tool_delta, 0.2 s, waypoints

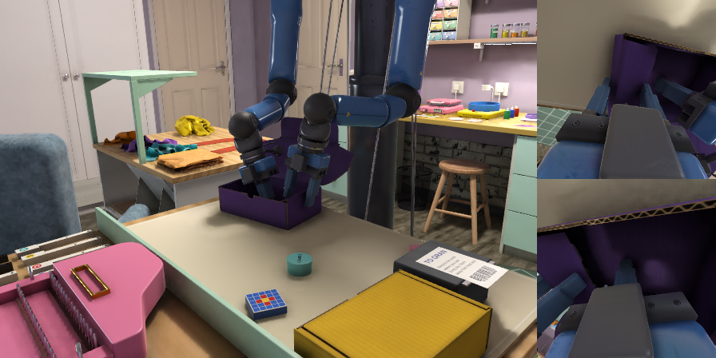R -8 398 1080, 29 93 -23, -73 38 57, 0. L 65 354 1016, -22 97 5, -76 -21 62, 54. Base. Camera 423, -1 29 96, 100 3 0

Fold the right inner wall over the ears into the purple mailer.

R499501506500499500501 L499494518514501501484 B500500500
